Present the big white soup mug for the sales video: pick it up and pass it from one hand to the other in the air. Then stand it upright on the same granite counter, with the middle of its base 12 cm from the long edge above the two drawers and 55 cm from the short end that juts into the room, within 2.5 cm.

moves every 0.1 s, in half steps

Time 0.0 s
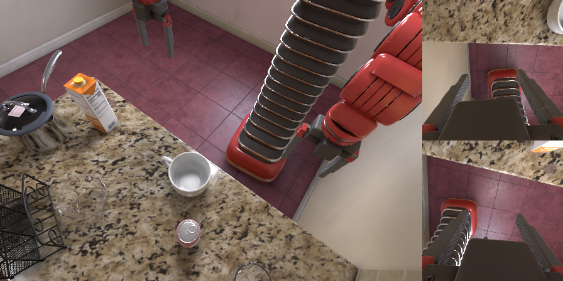C560 R468606387500600500413500550080e496544427 L563613299500600500414500550080e598547333

R503498502 L503498502500500500466
L492502504496500502500
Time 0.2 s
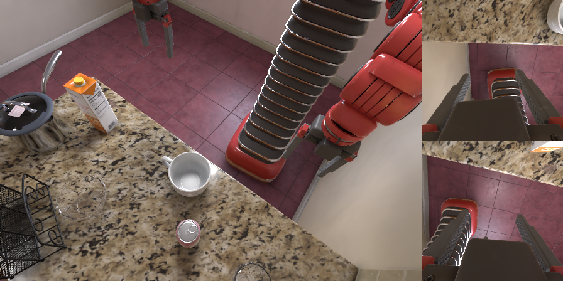C560 R468606386500600500413500550080e496544427 L563613299500600500413500550076e598546333

L472510511492498504500
L443526519483498509500
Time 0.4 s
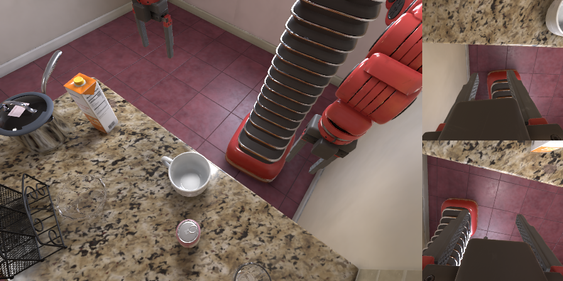C560 R468606387500600500413500550080e496544427 L561613299499600498413500550046e598547334

R503496500 L414542530473496515500
L396558537467494520500
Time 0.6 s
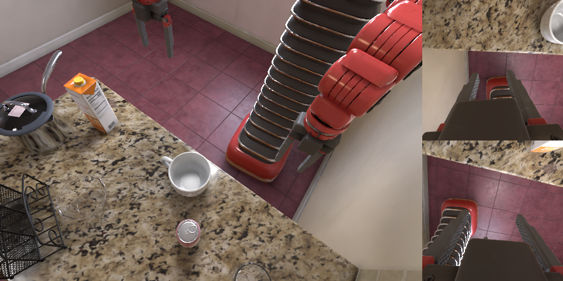C560 R468606386500600500414500550080e496544427 L554617301496600491413501549046e596551336

L390570542461494525500
Re499496494 L402560536463494525500e484582571
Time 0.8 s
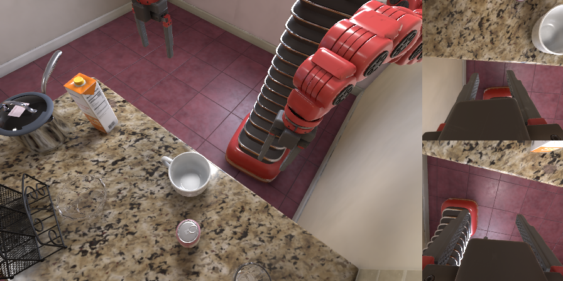C560 R468606386500600500414500550080e496544427 L545623304491598481412501547046e594557342

L428544528471496521500e486572557
L453530519479498517500
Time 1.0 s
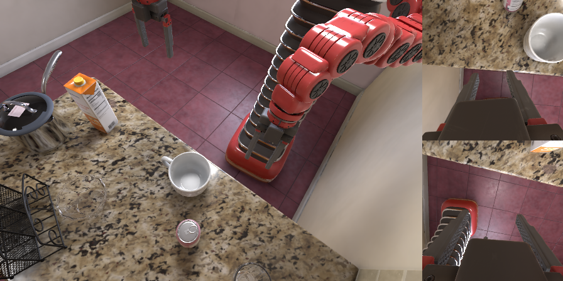C560 R468606387500600500414500550080e496544427 L539626306486595473411500546046e593563347

L469520511484498511500
R504498501 L474520511486498509500
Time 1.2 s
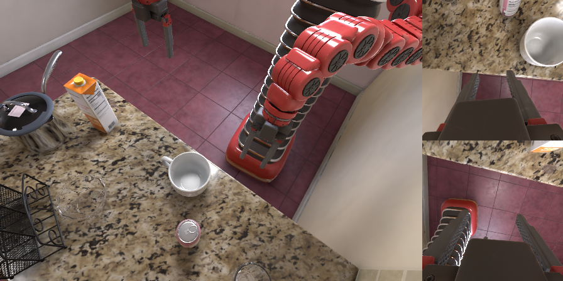C560 R468606386500600500414500550080e496544427 L537628307483594469411499546046e593566350

L473518509487500507500
L466516512486502509500e480552535
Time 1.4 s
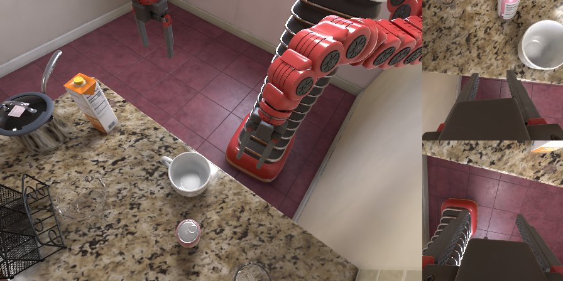C560 R468606386500600500414500550080e496544427 L534630307482592466411499545046e593567352

L467520510486500509500e470584553
L457534513482496514500e457614573
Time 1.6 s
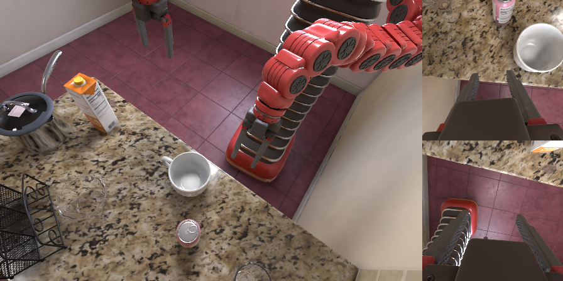C560 R468606386500600500414500550080e496543427 L531631308479590462411498546046e591572355

L453550515476492515500e452618592
L438562515470492520500e445622602
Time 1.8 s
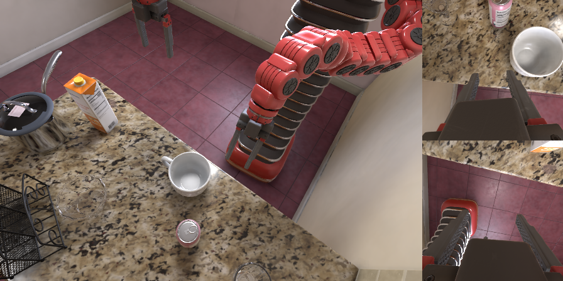C560 R468606386500600500414500550080e496543427 L527635309476587457410497544046e587581361

L421574515464492520500e437626605
L417578510464494520500e439620587
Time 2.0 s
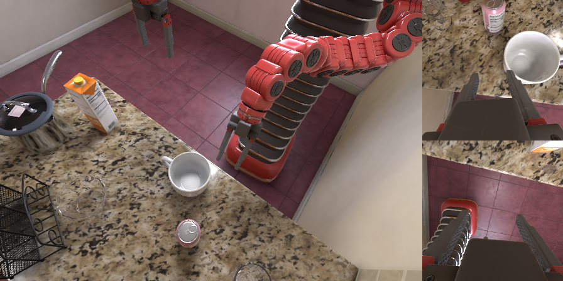C560 R468606387500600500414500550080e496543427 L520641310472582449410496543046e583590369

L424572500468496516500e450596555
L443550492476498512500
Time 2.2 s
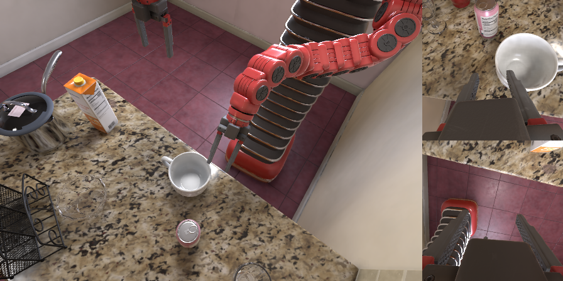C560 R468606387500600500414500550080e496543427 L514647310470576442409496542046e579599375

L466528495
hold
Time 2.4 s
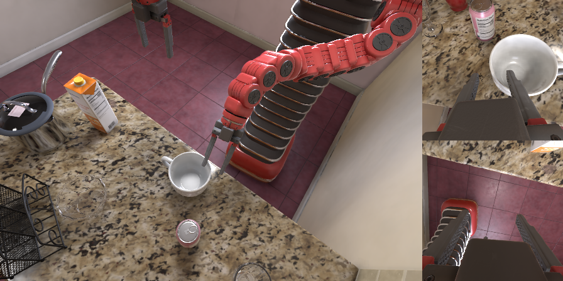C560 R468606386500600500414500550080e496543427 L512649309469573439409496542046e577602376

R506496502
hold
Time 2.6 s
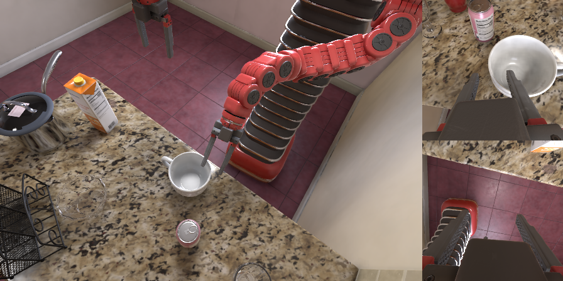C560 R468606386500600500414500550080e496543427 L511649309468573439409496542046e576603376

L502498501
L501500498
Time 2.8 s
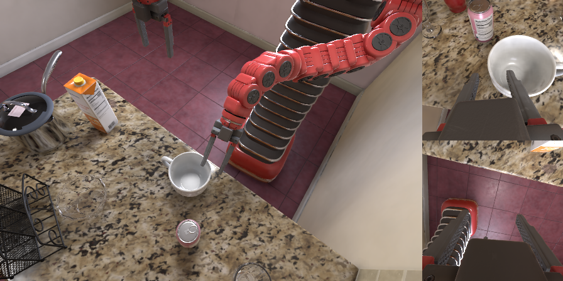C560 R468606387500600500414500550080e496543427 L511649310468573439409496542046e576603376

L495512486
L488526473
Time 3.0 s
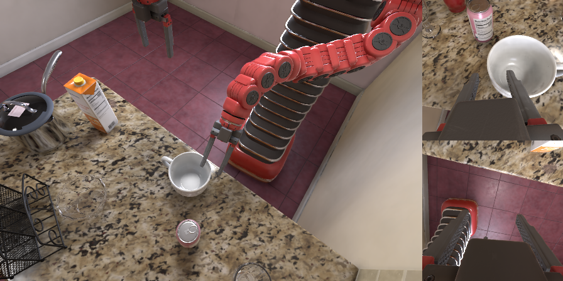C560 R468606387500600500414500550080e496543427 L510650309468573439409496542046e576603376

L482546458498500499500
L476558449498500499484
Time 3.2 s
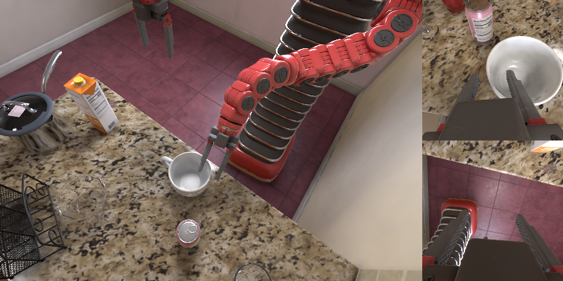C560 R469606387500600500414500550080e496543427 L508654305469572438409496542046e575602372

L477560447
L482548454
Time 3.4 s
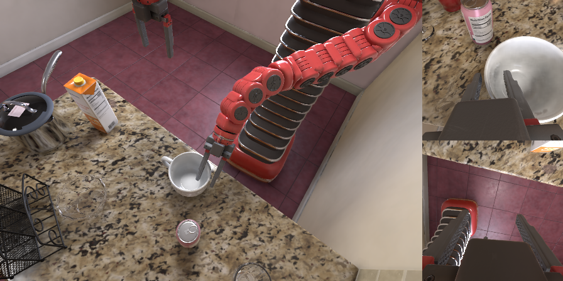C560 R468606386500600500414500550080e496543427 L506660301469572438409498542030e572600367

L492528471
L498510486502500504500
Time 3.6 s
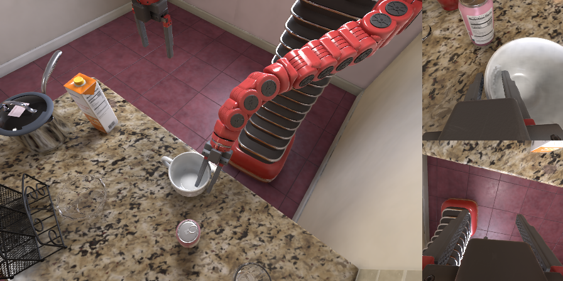C560 R468606386500600500414500550080e496543427 L505662298469572438409497542030e568597364

L502498497502500504500
L507500500502500501470
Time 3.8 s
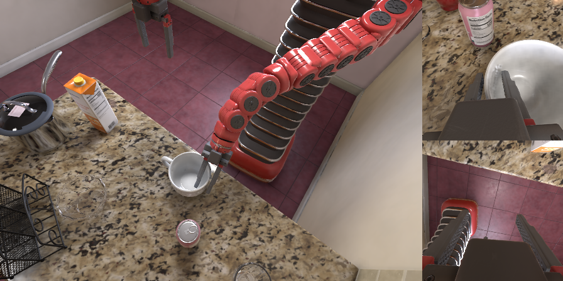C560 R469606386500600500414500550080e496543427 L505662298468572438409496542023e568596364

hold
R502498501
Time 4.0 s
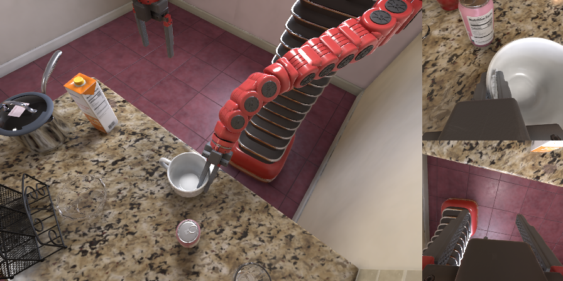C560 R469606387500600500414500550080e496543427 L505662298468572439409496542012e568595364

hold
L505498504
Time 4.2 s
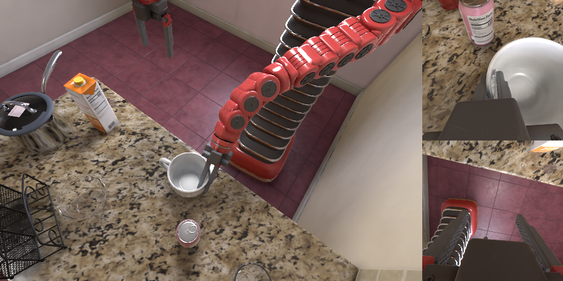C560 R468606387500600500414500550080e496543427 L505662298469573439409496542011e568595363

hold
hold
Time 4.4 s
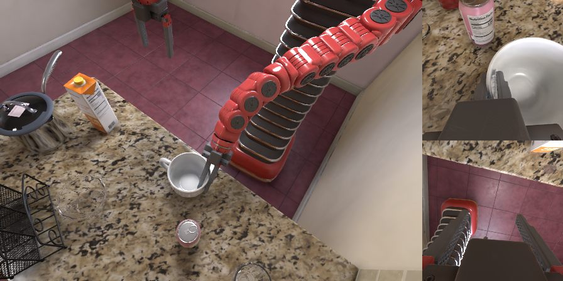C560 R468606386500600500414500550080e496543427 L505662298469573439409496541011e568595363

L503498502
hold
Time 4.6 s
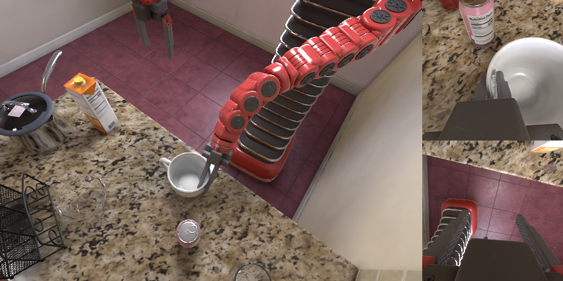C560 R468606387500600500414500550080e496543427 L505662298469573439409496541011e568595363

hold
hold
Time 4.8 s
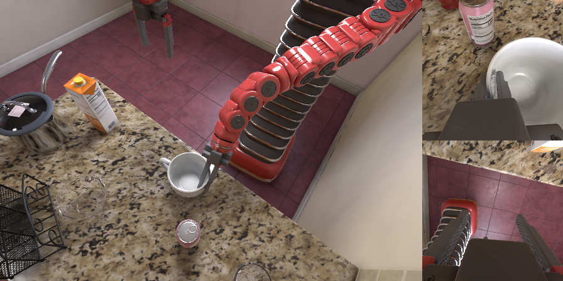C560 R468606387500600500414500550080e496543427 L505662298469573439409496541011e567595363

hold
R503498482496498502466e498510486 L503482510
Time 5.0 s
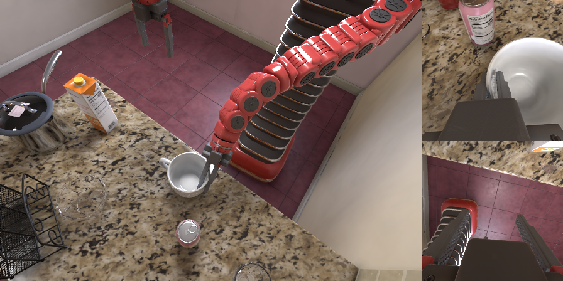C560 R468606386500600500414500550080e496543427 L505662298469573439409496541011e567594363

R504500462493498502500e500514477 L501462516499502502500
R506502429485494506500 L493434525499510502500
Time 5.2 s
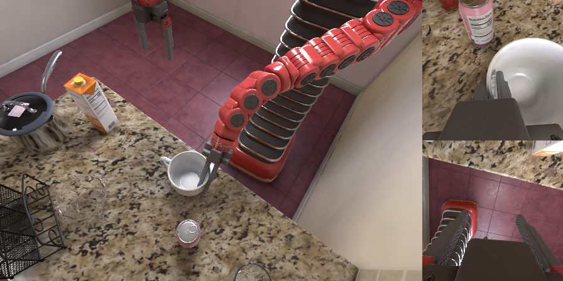C560 R468607383500600498413501550073e496545426 L505661299469573439409497542011e568595363

R506504404478492509500 L484408531500520503500
R509508383471488511500 L475394536500530503500
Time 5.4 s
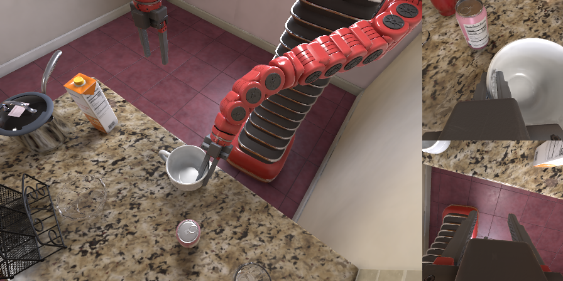C560 R468607376498600493412502548046e497546423 L503654302466573441412496547011e571591363

R509512373467486513500e512548451 L469394537499538502500e517384475
R506520366463486515500 L462404536499542502500
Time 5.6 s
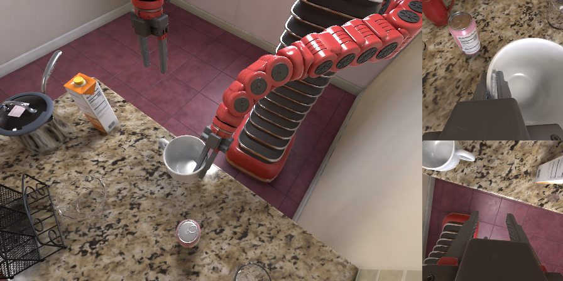C560 R469608366496599485410503544046e497547420 L500646305459573445417497556011e573583361

R506528366461486515500 L455412536499544502500
R503536371463486515500 L444420538500542503500e500456487
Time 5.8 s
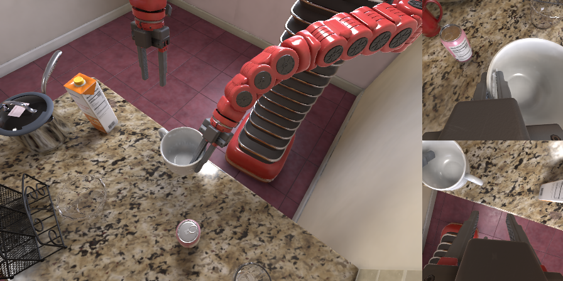C560 R469611356493597475409504540046e498552416 L497641307454573450424497565011e573574360

R504542382467488513500 L438428545500540503500
R504540405473490512500 L436450547502534504500
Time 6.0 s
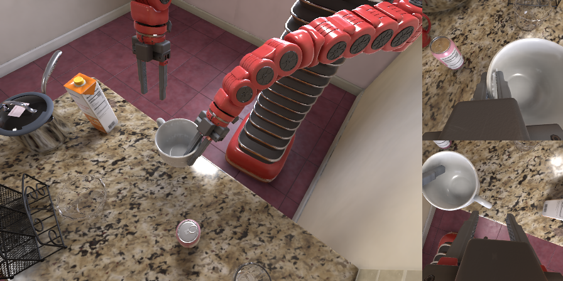C560 R469615346491594467407504537046e500556413 L492636311449573455432497573011e573572360

R502534428478494509500 L446470542500526503500
R500524460 L464486528500516503500
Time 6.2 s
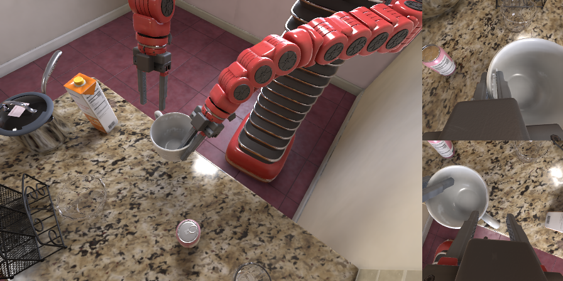C560 R469618341490592462406504535046e500559411 L487634314445573459437497578011e571572360

R502512481492498504500
Re503526490
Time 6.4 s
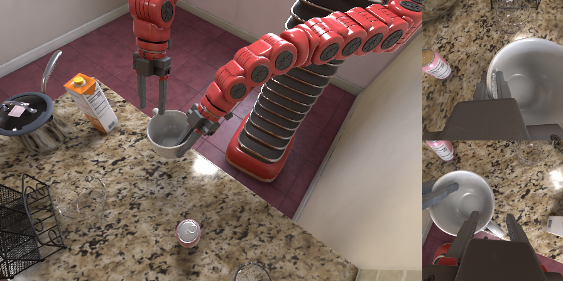C560 R468619339490591460406505535046e501560410 L485634315444573460439497579011e570573360

hold
L506494502502500504500
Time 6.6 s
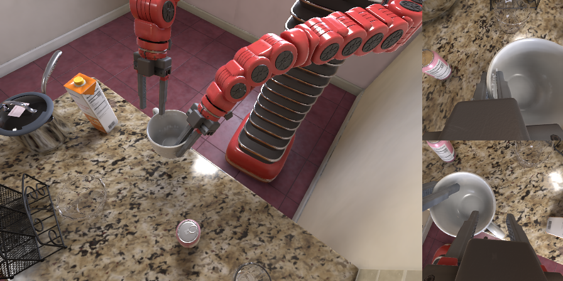C560 R469619339489591460406504534046e501562410 L486634315444573460439497579011e570573361

R503498502500500500500
hold
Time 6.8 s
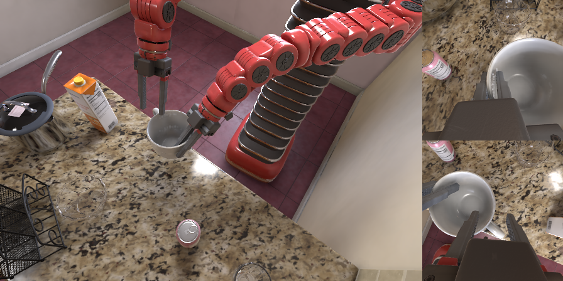C560 R469619339489591460406504534046e501563410 L485634314444572460439496579011e570573360

L504494505
hold
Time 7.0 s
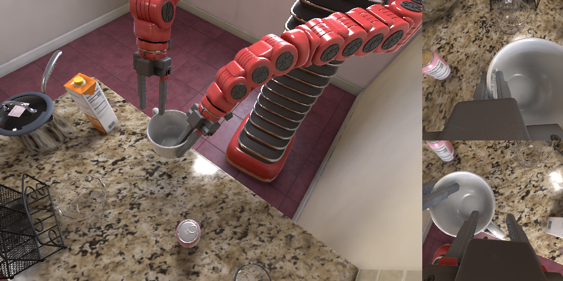C560 R468619339489591460406504534046e501563410 L485634315444572460439496579011e570573360

R502508497
R500528490499500502500
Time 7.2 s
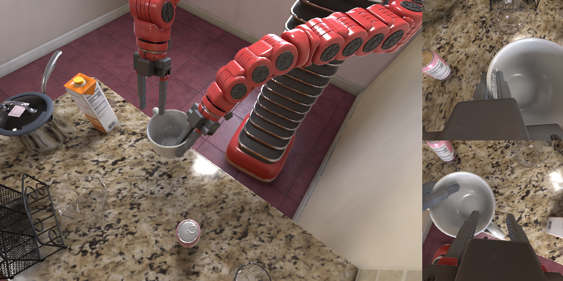C560 R468619339489591460406504534046e501563410 L485634315444572460439496579011e570573360

R496552479497500500500
R493572470496500502500
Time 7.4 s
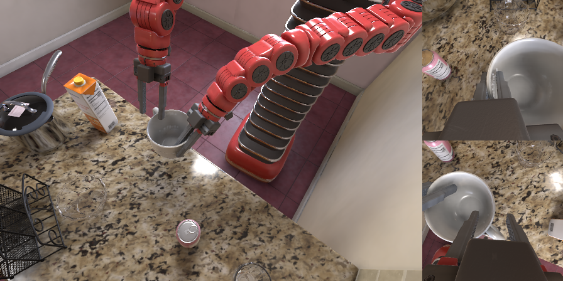C560 R468624337489591459406505534046e501565409 L485634315444572460439496579011e570573360

R493576467496500502484
R494570468
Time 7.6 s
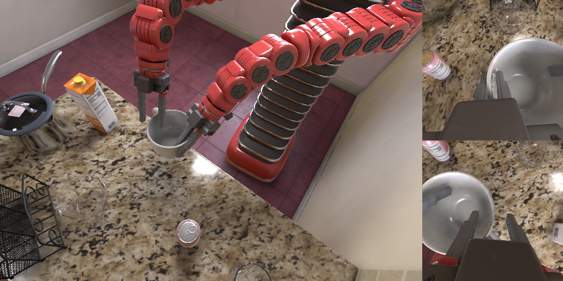C560 R467630334489590458406505534044e500567407 L485634315444572460439496579011e570573360

R498552476
hold
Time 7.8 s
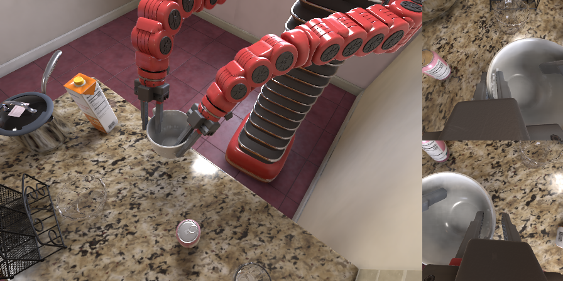C560 R466635332489590458406505534030e500569405 L485634315444572460439496579011e570573360

hold
hold
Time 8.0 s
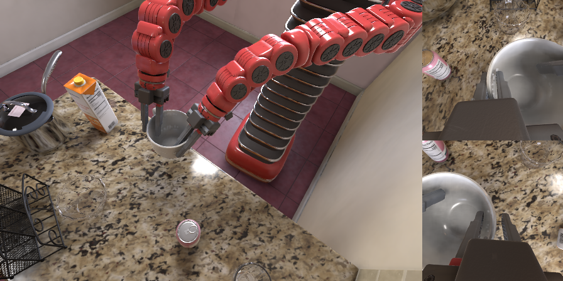C560 R466636332489590458406504534030e500570404 L485634315444572460439496579011e570573360

R503498502500500500470 L505494504503500502500
hold
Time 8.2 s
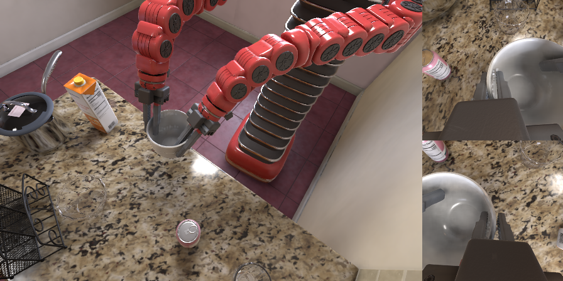C560 R466636332489590458406505534009e500570404 L485634315444572460439496579011e570573360

R504498501
hold
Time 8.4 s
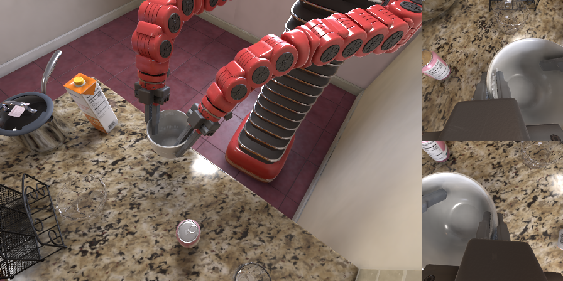C560 R466636331490590457406505533007e500570404 L485634315443572460439496579011e570573360

hold
hold
L505494504500500500532
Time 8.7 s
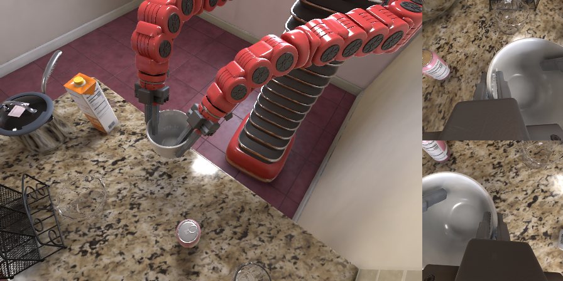C560 R466636331490590457406505533007e500571404 L485634315443572460439496579011e570573360

L506492505
hold
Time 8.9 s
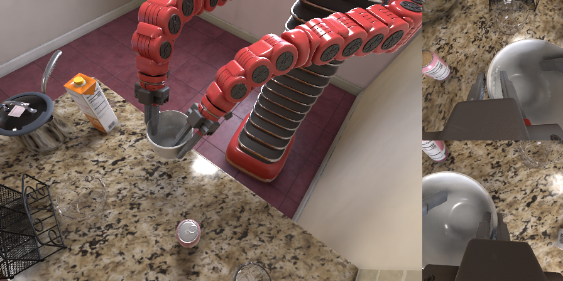C560 R466636332488590458406504534007e500571404 L485634315443572460439496579031e570573360

L509492504
L516484509
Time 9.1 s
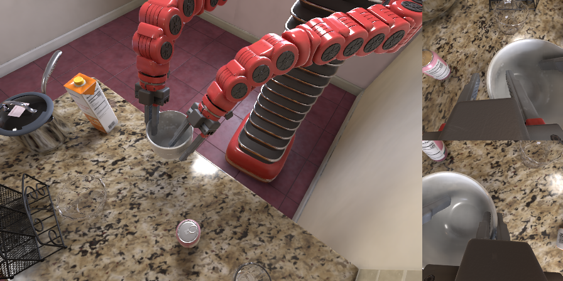C560 R466636332488590458406504534007e501570403 L485633315443572460439496579043e570573360

R503496502 L526472515
R493508502500504497500 L547454521e548492496
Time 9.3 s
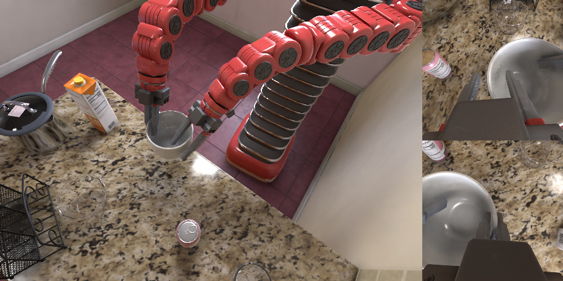C560 R466636331488590458406504534007e501570403 L487632316443572460439496579043e572571360

R483522499500510497500 L563438523500500500537
R477530500500514497500 L565444514
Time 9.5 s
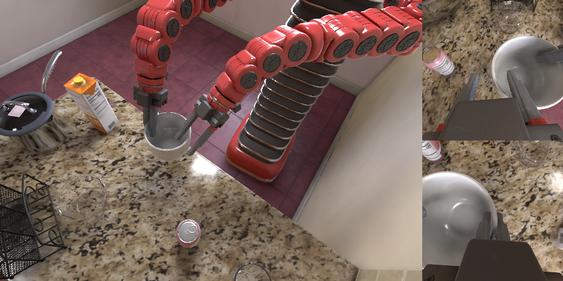C560 R464639331488590459407504537007e500571403 L492627318444572460439496579054e577571360

R479532501501514498500 L554458501
R481530505500514500500 L544478491
